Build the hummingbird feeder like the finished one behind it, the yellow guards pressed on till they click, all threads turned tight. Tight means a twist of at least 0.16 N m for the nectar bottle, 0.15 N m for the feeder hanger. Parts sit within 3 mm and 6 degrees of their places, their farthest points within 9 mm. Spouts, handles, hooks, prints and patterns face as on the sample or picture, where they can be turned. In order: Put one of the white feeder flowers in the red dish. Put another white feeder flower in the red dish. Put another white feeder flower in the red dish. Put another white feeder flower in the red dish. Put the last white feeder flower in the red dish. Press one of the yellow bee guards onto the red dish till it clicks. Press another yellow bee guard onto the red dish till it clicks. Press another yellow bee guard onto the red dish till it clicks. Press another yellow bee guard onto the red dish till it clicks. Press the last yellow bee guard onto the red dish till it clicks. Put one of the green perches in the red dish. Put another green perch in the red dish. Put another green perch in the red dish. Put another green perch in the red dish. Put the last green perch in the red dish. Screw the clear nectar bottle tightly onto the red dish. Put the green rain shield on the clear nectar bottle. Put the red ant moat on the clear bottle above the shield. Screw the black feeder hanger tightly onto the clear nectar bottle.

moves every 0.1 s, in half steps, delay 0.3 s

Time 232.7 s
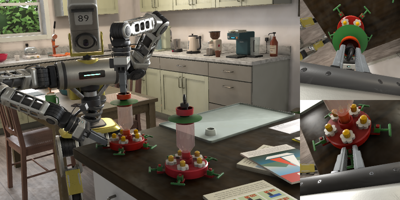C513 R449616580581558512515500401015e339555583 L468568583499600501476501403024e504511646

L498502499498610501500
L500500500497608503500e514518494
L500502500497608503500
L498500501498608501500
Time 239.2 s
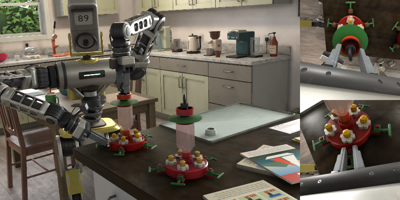C513 R449616580581558512515500401015e339555583 L468568583499600500549501413042e498506648

hold
L500500500500524500500
L500500500500564500500
L500500500498590499500
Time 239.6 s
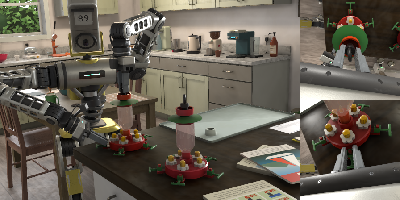C513 R449616580581558512515500401015e339555583 L468568583499600500549501413024e498506648

L500500500498600501500
L500500500498600501500
L500502500498600501500
L498502499498600501500
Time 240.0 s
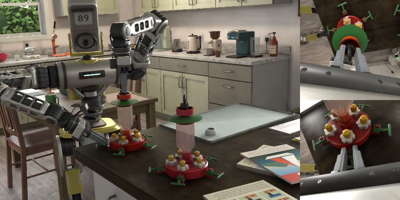C513 R449616580581558512515500401015e339555583 L468568583499600500501500400024e503510646

L498502499496600501500e514518494
L498502499496602501500
L500502500497602503500
L500502500497600503500
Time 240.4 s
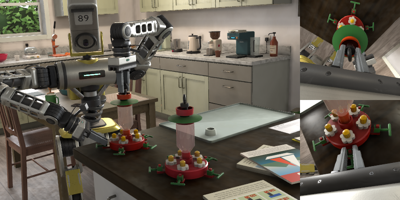C513 R449616580581558512515500401015e339555583 L468568583499600501432500427024e506515644

L498502499497600503500
L498502499499602502500e511518491
L500502500499600502500
L500500500499600502500
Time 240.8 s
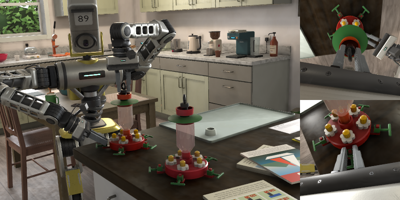C513 R449616580581558512515500401015e339556583 L468568583499600500400499494023e510520642

L499500502499600502500
L500500500499600502500
L500500500499602502500e506516494
L500500500498602501500
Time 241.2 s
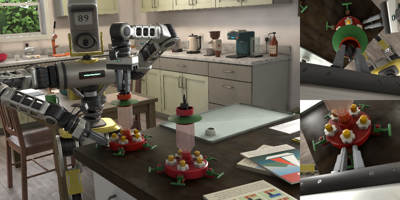C513 R449616580581558512515500401015e339555583 L468568582499600500424499565023e512524640

L499500502498600499500
L500502500498578499500
L500502500500540500500
hold
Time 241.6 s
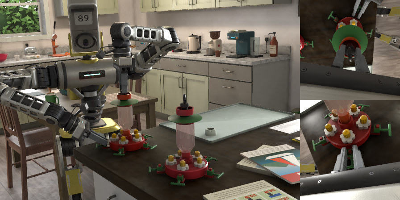C513 R449616580581558513515500401015e339555583 L468568582498600500490500599024e513528638

hold
R501500498500504500500
R501500498500508500500
R501500498500510500500
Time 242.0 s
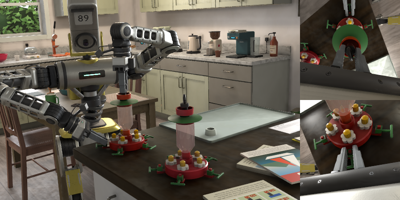C513 R449616581581558513515500401015e339555583 L468568582498600499515501599024e513529638

R501500498500510500500 L499502502502502501526
hold
R502500501
hold
